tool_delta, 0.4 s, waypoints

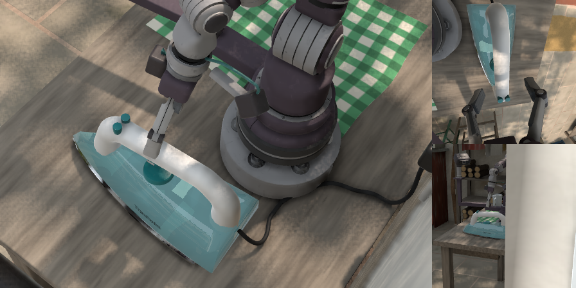R -23 662 403, -21 97 -11, -33 -18 -93, 64. Camera 846, 5 87 50, 100 -6 0

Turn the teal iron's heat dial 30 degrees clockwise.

R509489591521519501500
